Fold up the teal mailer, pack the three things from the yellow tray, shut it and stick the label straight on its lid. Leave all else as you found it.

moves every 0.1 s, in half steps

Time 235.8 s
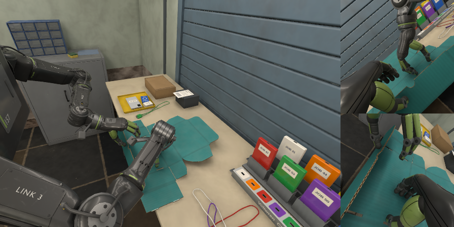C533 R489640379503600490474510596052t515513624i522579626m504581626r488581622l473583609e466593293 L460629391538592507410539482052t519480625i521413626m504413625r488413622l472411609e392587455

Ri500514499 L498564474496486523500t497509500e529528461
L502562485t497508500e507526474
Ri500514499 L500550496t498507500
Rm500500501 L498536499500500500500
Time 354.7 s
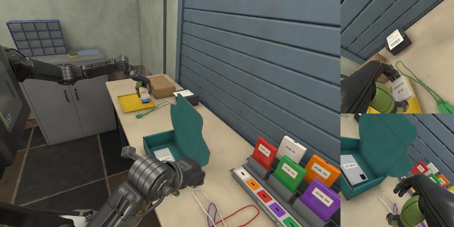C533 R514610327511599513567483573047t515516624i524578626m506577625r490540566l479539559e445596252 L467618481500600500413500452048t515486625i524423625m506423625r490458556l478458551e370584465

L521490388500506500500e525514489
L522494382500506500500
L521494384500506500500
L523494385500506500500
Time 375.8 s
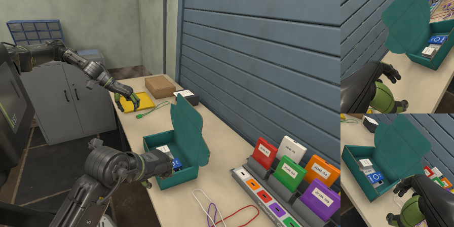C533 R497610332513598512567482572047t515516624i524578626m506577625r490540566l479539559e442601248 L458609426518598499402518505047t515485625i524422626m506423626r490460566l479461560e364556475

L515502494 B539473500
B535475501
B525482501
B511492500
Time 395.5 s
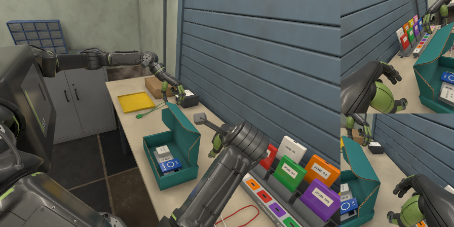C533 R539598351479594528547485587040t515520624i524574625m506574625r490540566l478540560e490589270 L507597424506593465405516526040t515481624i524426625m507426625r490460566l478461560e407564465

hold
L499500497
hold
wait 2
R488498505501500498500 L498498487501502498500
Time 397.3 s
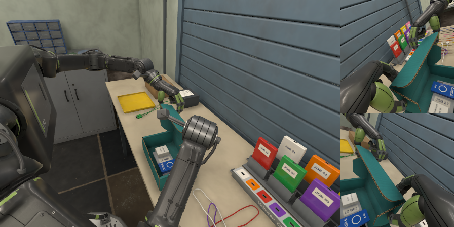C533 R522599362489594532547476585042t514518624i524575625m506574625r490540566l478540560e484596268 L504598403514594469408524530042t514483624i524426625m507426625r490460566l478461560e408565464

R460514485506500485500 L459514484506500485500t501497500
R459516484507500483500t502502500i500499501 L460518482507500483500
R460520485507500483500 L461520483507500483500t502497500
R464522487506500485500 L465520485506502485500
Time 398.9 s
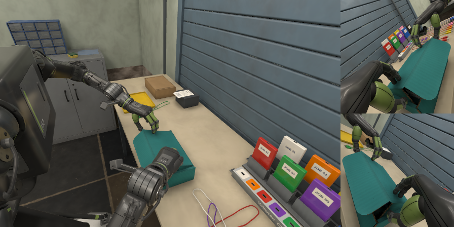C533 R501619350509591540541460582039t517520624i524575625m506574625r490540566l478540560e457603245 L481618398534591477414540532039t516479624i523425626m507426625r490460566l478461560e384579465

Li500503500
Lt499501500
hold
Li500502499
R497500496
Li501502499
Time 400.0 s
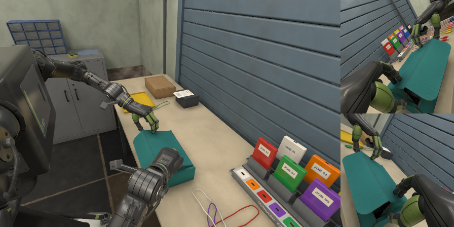C533 R501619350509591540541460582040t515520624i523574626m506574625r490540566l478540560e456602244 L481618398534591477414540532039t515480624i524427625m507426625r490460566l478461560e384579465

R492486489 L488486505i499500500
R500478488501500498500 L494474510
R510470490 L503468515501500498500i500499500
R519466495499500497500 L513466518
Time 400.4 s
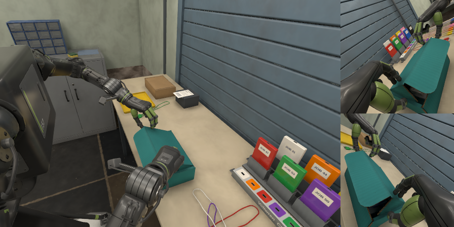C533 R502614347510591540540459582039t515520624i523574626m506574625r490540566l478540560e457600242 L480613400535591477415541533039t515480624i524427625m507426625r490460566l478461560e383575467

R528466499500500500500 L521464521i500499500
R534466501499500502500i501499499 L528464525498500503500e519466511
R542464503497498505500t500488500i501513499m500512500 L535462528496498507500e529462509
R555462508495498509500t500476500i500525500m500524500 L545456534495494513500
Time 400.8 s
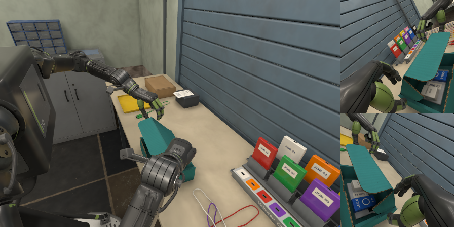C533 R511606348507592539541462583053t515513625i524581625m506582625r490540566l478540560e465597244 L487605406531592476413538531040t515480624i523426625m507426625r490460566l478461560e387568469

R561470513491488509500t500478500i500522500 L537454523496486523500
R557482520485472506500i500512500 L516454504499474534500
R549496527477458503500 L496456491502464542500
R542504532474448502500 L486456483504458546500
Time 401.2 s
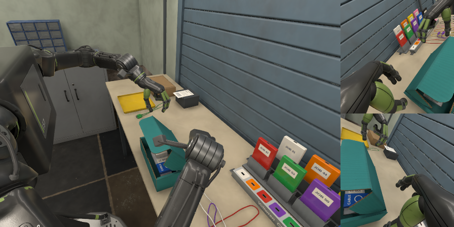C533 R523605353494597525521476595088t515495624i524599625m506598625r490540566l478540560e481592256 L489596407510598480401512511040t515480624i523426625m507426625r490460566l478461560e398562468

R540508536473442499500 L481456480505456549500e587454480
R540510536473440499500 L481458480505456549500
R535514536476444498500 L484460480505458549500
R527520538480454498500 L486464476504460546500
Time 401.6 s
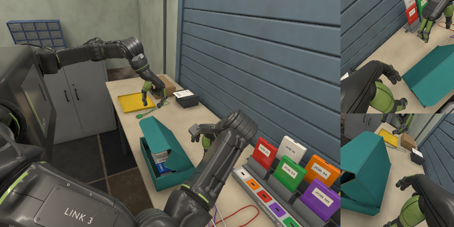C533 R531608360488599503478495597088t515495624i524598625m506598625r490540566l478540560e496584280 L485587403481596482405477478040t515480624i523426625m507426625r490460566l478461560e416552463

R514532537485468498500 L496474461503468536500
R496544537492484498500 L513488439502482522500
R484552537 L526500425501492510500
R481558538 L531508423
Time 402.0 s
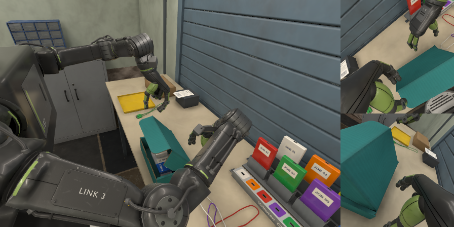C533 R530619369488599496468500595088t515495624i524598625m506598625r490540566l478540560e498583293 L488585390469593480413464466040t515480624i523426625m507426625r490460566l478461560e433548452

R484554537 L531518432e552498451
R482550536 L525526447
R481542526 L518524464
R481532517 L511518476
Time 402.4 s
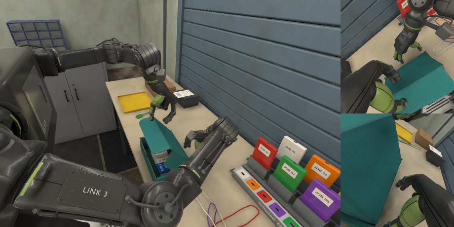C533 R527629375488599496468500595088t515495624i524598625m506598625r490540566l478540560e495588298 L494591380469593480413464466040t515480624i523426625m507426625r490460566l478461560e441549444

R483526511 L503512486
R487518507 L501504494
R492510502
L497498501
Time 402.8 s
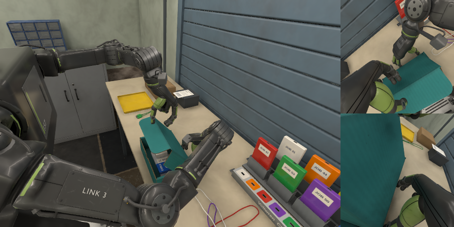C533 R525633376489599496468500595088t515495624i524598625m506598625r490540566l478540560e494590299 L494592378469593480413464466040t515480624i523426625m507426625r490460566l478461560e443550442

R497498501
hold
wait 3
Le504526493
Le506554485
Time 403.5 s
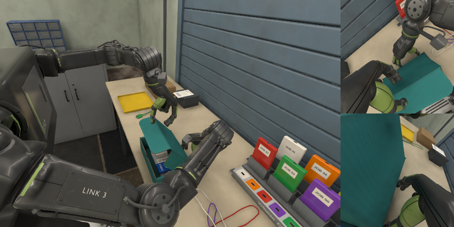C533 R525633377489599496468500595088t515495624i524598625m506598625r490540566l478540560e494590299 L494592378470593480413464466040t515480624i523426625m507426625r490460566l478461560e443552442

Le506562481
L498500499e503564479
L497502498502500501500e503564474
Le504544477
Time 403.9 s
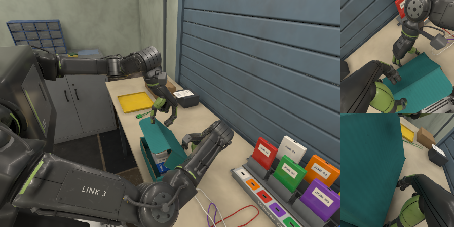C533 R525633377489599496468500595088t515495624i524598625m506598625r490540566l478540560e493589299 L494592378469593480413464466040t515480624i523426625m507426625r490460566l478461560e444566437

hold
hold
L497498501
R497496498 L494504499500500496500
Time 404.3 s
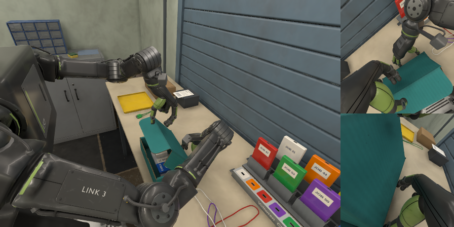C533 R525633377489599496468500595088t515495624i524598625m506598625r490540566l478540560e493589299 L494592378469593480413464465040t515480624i523426625m507426625r490460566l478461560e444568436

R496498495 L490510497502500492500e492502510
R492498493 L487518495504500489500e490502513
L485522494505500487500
R495498497 L485526494506500485500
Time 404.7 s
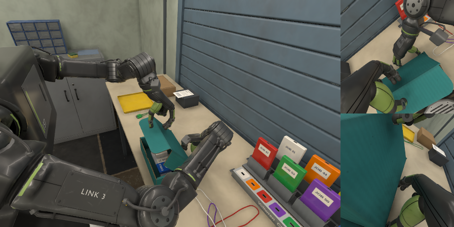C533 R524633376489599496468500595088t515495624i524599625m506598625r490540566l478540560e493590298 L493596377477596483411472465040t515480624i523426625m507426625r490460566l478461560e442569438

L487524495507500483500
L488522498511500476500
L488522498513500468500
L489522496516500463500
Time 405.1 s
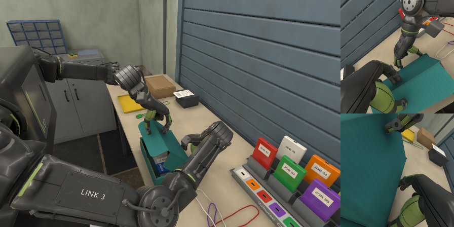C533 R524633375489599496468500595089t515495624i524599625m506598625r490540566l478540560e493590298 L491602377495599490407491463041t515482625i523426625m507426625r490460566l478461560e439573440

L490522497517500461500
L492526498515500460500
L492530498514500462500t500497500
L494532499514500467500e489518499
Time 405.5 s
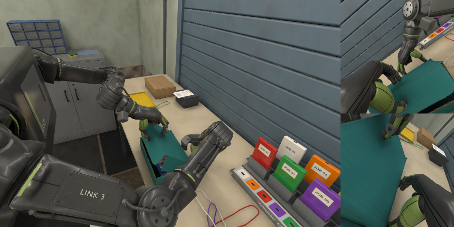C533 R524633375489599496468500595089t515495624i523599625m506598625r490540566l478540560e493590298 L490607376524597501409522464043t515484625i523426625m507426625r490460566l478461560e436578441

L496532500515500469500t500495499
L494534499512500470500
L489532499512498470500t500494499
L486528497514498467500t501494500
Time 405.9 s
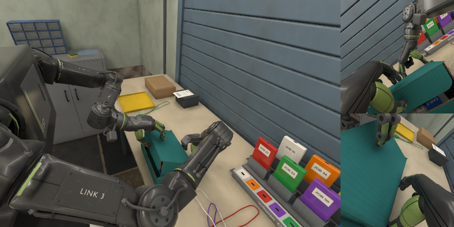C533 R524633376489599496468500595088t515495624i523599625m506598625r490540566l478540560e493590298 L490612376542590509416542467042t515483624i523426625m507426625r490460566l478461560e434583439

L482524495515500465500t501496500i500499500m500499500e500522484
L479520493510500478500
Ri502500500 L479514493t500501500i500497500m500497500
L479516493498498508500
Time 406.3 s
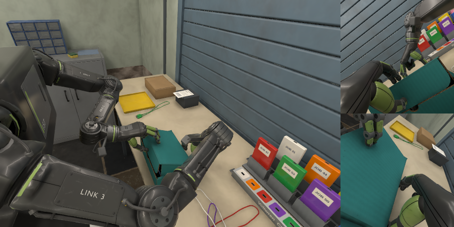C533 R524633376489599496468500595088t515495624i523598625m506598625r490540566l478540560e493590298 L486617374559580515426560470041t515480624i523424625m507424625r490460566l478461560e433587436

L481518494494500519500t500506501i500495500m500496500
L481522494491500525500m500497500
Ri501499500 L484524496490500526500t500507500i500495500m499496500
L488526498490500526500m499497500e493500505
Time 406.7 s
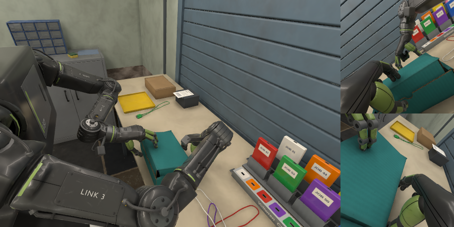C533 R524633376489599496468500595088t515495624i524599625m506598625r490540566l478540560e493590298 L482621373547588511418548468052t515485625i524419625m507417625r490460566l478461560e431590436

L490524497490500522500
L494518499494498515500i500500501m500501500
L496514500497500510500i500501500m500503500
L497510501496500507500
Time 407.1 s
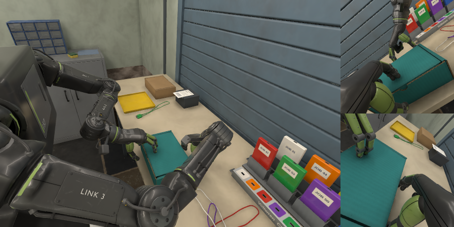C533 R524633376489599496468500595088t515495624i524598625m506598625r490540566l478540560e493590298 L480627372533594506412533465059t515489624i524417626m506413625r490460566l478461560e430590437

L497508501m499505500
L497504501499500502500
Lm499506499
Lm500506499
Lm500507499
R497494501 L497500498
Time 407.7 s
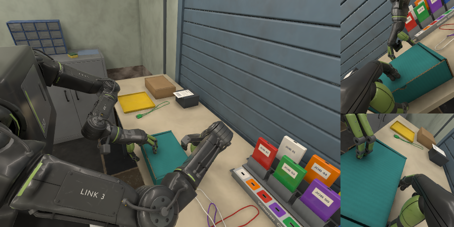C533 R524633376489599496468500595088t515495624i524598625m506598625r490540566l478540560e493590298 L480627373532595505412531465058t515489624i524417625m506415625r490460566l478461560e430590438

R500482500i500500501 L497484498m500506500
R503466502 L498466499m500506500
R507448504 L502444505501500498500m500500501e515474506
R510434503i499500499 L502436517502500497500t500494500i500506500m500505501e512466516
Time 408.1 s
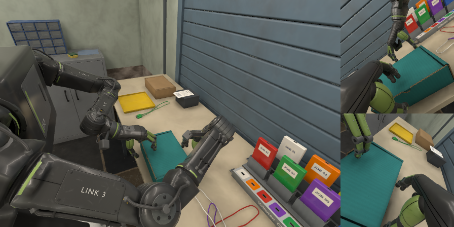C533 R525627376489599496468500595088t515495624i524598626m506598625r490540566l478540560e495587298 L480621373532595505412531465055t515489624i524417625m506421625r490460566l478461560e432588438

R510428494497502496500 L507450545503500495500t500488500i500512500m500511500e489464540
R510428483495506493500t500506500i500497499m500494500 L513470576507498492500t500488500i500512500m500507500e465462563
R507432463491510488500t500512500i500488500m500487500 L514482595508498490500t500495500i500505500m500505500e444460572
R506436444487514482500t500512500i500487500m500488500 L514488602510498490500t500497500i500503500m500502500e431462574
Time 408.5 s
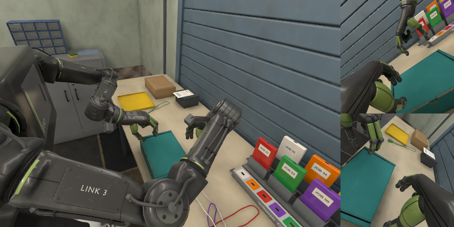C533 R528612372494600493472505596076t515501625i524593625m506592625r490540566l478540560e498581294 L483613388536593509414537466033t515478624i524429625m506429625r490460566l478461560e425579450

R505450446487512482500t500511500i500488500m500488500 L513490604510498490500e425462568
R502466460491508488500t500511500i500488500m500488500 L514490602509498489500t501486497i499508499m500507498r500499498l501499498e423462560
R500482479t500510500i500488500m500488500 L516490603509500489500t500494499i500503500m500503499r500499500l501500500e423460551
R500494496498502499500t500509500i500495500m500495500 L515490605510500490500t501485496i499507498m500507498r500500498l500500498e425464541
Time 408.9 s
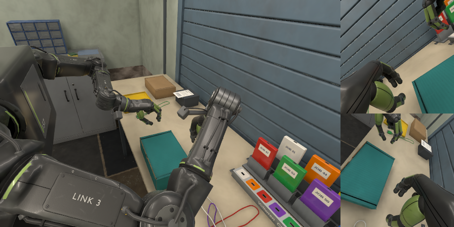C533 R529604363503599487480514597046t515515625i524576625m506576625r490540566l478540560e499578287 L487611410543589516417546468019t516469623i523435625m506435624r490460565l479461559e409571463

R500498500t500502500i500496500m500497500 L515490605510498490500t499506501i501497500m500496501r500500501l500500501e430468532
Rt500503500 L516490603509498489500t499508502i501496501e433470527
Ri500497500m500498500 L514490602509498489500e439476519
Rt501512498i499494499m500493499r500500498l501500498 L514490602510498490500t500504501e447480514
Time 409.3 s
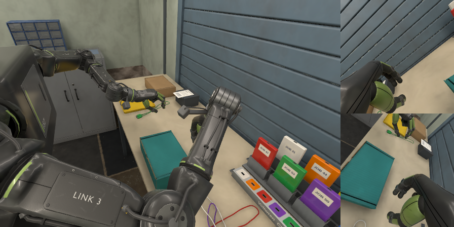C533 R529604363503599486480514597038t515520625i524572625m506573625r490540566l478540560e499578287 L491610434550584523422555470027t515474624i524432625m506432625r490460566l479461559e394564469

Rt500501500i500501500m500500501r501500500l501500500 L514490602510498490500e456482510
Ri500502500m500502500r500500501 L516490603510498490500e462488506
Rr500500501 L515490600509498489500e470490504
Rm500501500 L514490602509498489500
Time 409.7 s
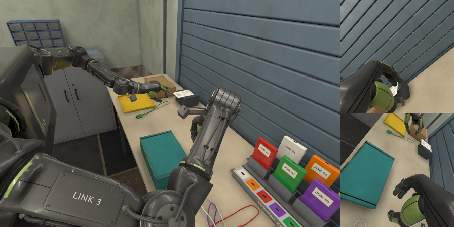C533 R529604363503599486480514597036t515522624i523572625m506572625r490540566l479539559e500578287 L496608457556578529427563474028t515475624i524432626m506431625r490460566l479461559e385561470

L514490602510498490500
L515490600510498490500
L515490600510498490500
L514490597509500491500e507502499
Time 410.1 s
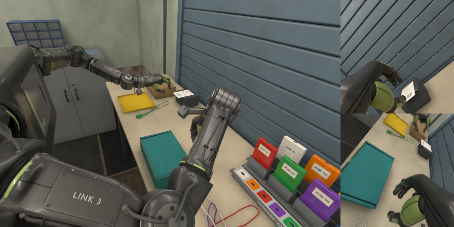C533 R529604363503599486480514597036t515521625i523572625m506573625r490540566l479539559e500578287 L500606480561571535432570478028t515475624i524432626m506431625r490460566l479461559e382561470

L511492579507500492500
L508494555506498494500
L504496525
hold
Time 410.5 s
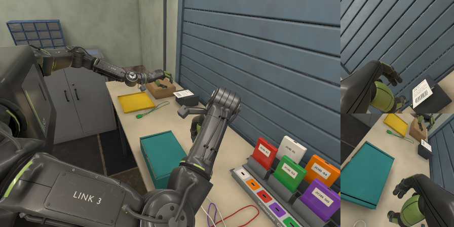C533 R529604363503599486480514597036t515521625i523572625m506573625r490540566l479539559e499578287 L502605494564567538435573480028t515475624i524432626m506431625r490460566l479461559e383562470

L499494497501500498500
hold
hold
hold
hold
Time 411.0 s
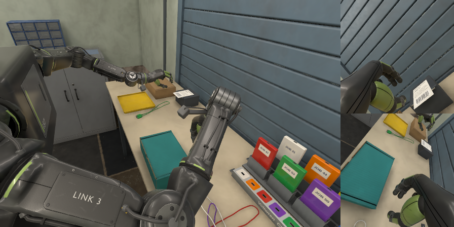C533 R529604363503599486480514597036t515521625i523572625m506573625r490540566l479539559e499578287 L502605494564566538435574480028t515475624i524432626m506431625r490460566l479461559e383563470

L499496493
hold
L500496496
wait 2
L499496497
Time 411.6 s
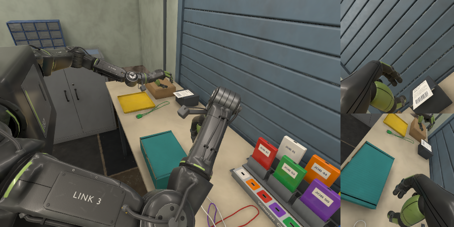C533 R529604363503599486480514597036t515521625i523572625m506573625r490540566l479539559e500578287 L502605493564567538435574480028t515475624i524432626m506431625r490460566l479461559e383563470

L502502497t500497500i500502500m500501500
L508516498t501492498i499504499m500503499r500500499l500500499
L513534501500498500500t500497500i500502500m500501500r500501500l501500500
L520550502500496500500t500494498i499503499m500503499r500500499l500500499
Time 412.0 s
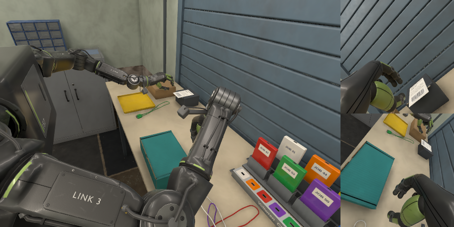C533 R529604363503599486480514597036t515521625i523572625m506573625r490540566l479539559e500578287 L505610494564567539435574480021t515470624i524434625m506433625r490460566l479461559e386565469

L527558501t500501500i500501500m500500501r500500501l500500501
L527560501500498500500t500503501i500499500m500501501e551538483
L525550505500496500500
L526532507
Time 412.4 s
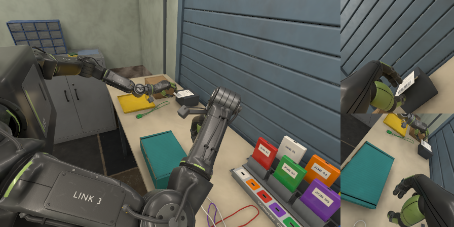C533 R529604363503599486480514597036t515521625i523572625m506573625r490540566l479539559e499578287 L511623495563567540436574478023t515472624i524434625m506434625r490460566l478461560e395573466

L527516508
L526506510
L522502510
L517498507
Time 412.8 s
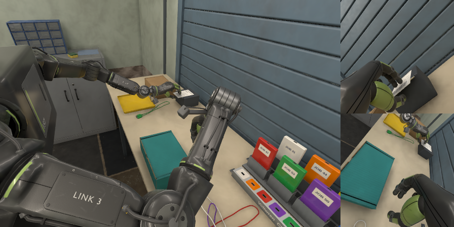C533 R529604363503599486480514597036t515521625i523572625m506573625r490540566l479539559e499578287 L517625497563567540436574478023t515472625i524434625m506434625r490460566l478461560e402576463

L508496502t500494500i500504500m500505500
hold
L495494497t500494500i500504500m500506500
L493494496t500495500i500504500m500506500
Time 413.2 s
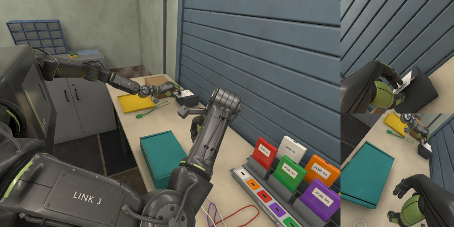C533 R529604363503599486480514597036t515521625i523572625m506573625r490540566l479539559e499578287 L517624498563566540436574478012t515466625i524438625m506440626r490460566l478461560e403576463

L493494496t500495500i500504500m500506500
L493494496t500495500i500504500m500506500
L493494496t500495499i500504500m500501499
L493496496t500494500i500505500
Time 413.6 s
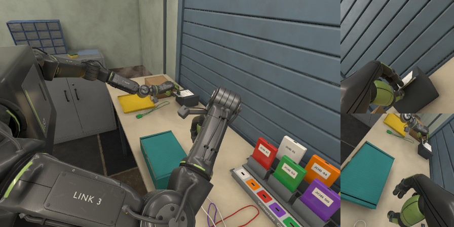C533 R529604363503599486480514597036t515521625i523572625m506573625r490540566l479539559e499578287 L516624497563566540436574478003t515461625i524442626m506444626r490460566l478461560e402576463

L494496494t500498499i500501499m500504498
Lt500494497i499504498m500507498r500500498l501500498
L497498496t501489495i498507497m499509497r500500497
Lt501487495m499509496r500500497l501500497
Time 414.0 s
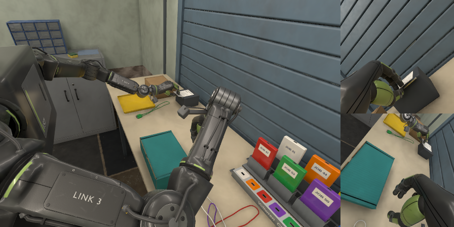C533 R529604363503599486480514597036t515521625i523572625m506573625r490540566l479539559e499578287 L516623497563566540437574478000t515459623i523444625m506444626r490460564l479461558e401576463

Li499506498m499509496r500500497
Lr500500497l501500497
Lt501490496r500500497
Lr500500497l500500498
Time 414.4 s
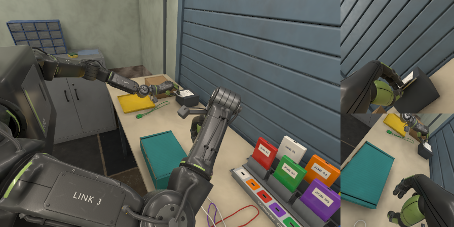C533 R529604363503599486480514597036t515521625i523572625m506573625r490540566l479539559e499578287 L516623497563566540437574478000t515458623i524444625m506444626r490460561l479461555e401576463

L495500497r500499497l500500498
L491496495
L490492494r500499498l500499498
L486486492
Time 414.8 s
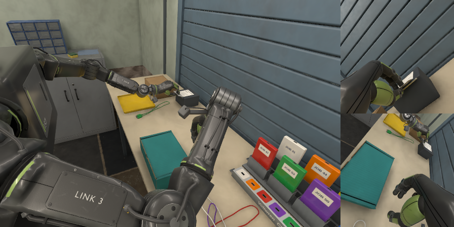C533 R530604363503599486480514597036t515521625i523572625m506573625r490540566l479539559e499578287 L515623497563566540436574478000t515457623i524444625m506445626r490459558l479460552e400575464

L483480490
L484474491t501491497i499507497r500499499l500499499
L487470490
L485462489e482472513
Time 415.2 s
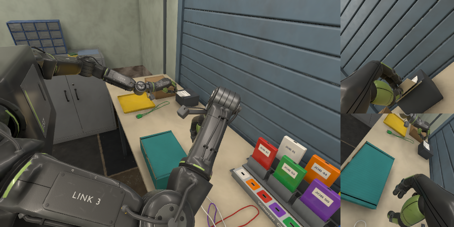C533 R529604363503599486480514597036t515521625i523572625m506573625r490540566l479539559e499578287 L511617495563567540436574478000t515457623i524445624m506447625r490458557l478459551e396572466

L483454489i499505499r499499499l500499499
L481446485
L482440479501500498500
L486448460502500497500
